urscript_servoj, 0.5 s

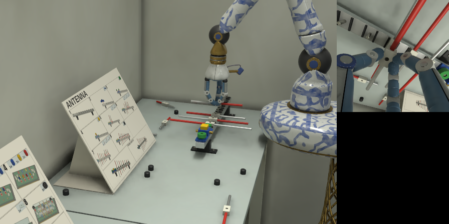R joints 4 15 7 130 -2 35 -84, 398 17 123, -1 1 -100, 2 100 1, 9, tips 0 -24 147, 6 4 146, -5 4 146. Torso joints 593. Base. Camera 80 1830 713, 25 -91 -33, -96 -27 2
servoj([0.0612, 0.2700, 0.1149, 2.2612, -0.0380, 0.6188, -1.4704])
rq_move(238)
set_thumb([0.000, -0.024, 0.147])
set_index([0.006, 0.004, 0.146])
set_middle([-0.005, 0.004, 0.146])
set_torso([0.593])
set_base([0.000, 0.000, 0.0000])

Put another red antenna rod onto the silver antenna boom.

servoj([0.1051, 0.2757, 0.0399, 2.2563, -0.0216, 0.6172, -1.6195])
rq_move(241)
set_thumb([0.000, -0.006, 0.139])
set_index([-0.013, -0.007, 0.131])
set_middle([0.013, -0.007, 0.132])
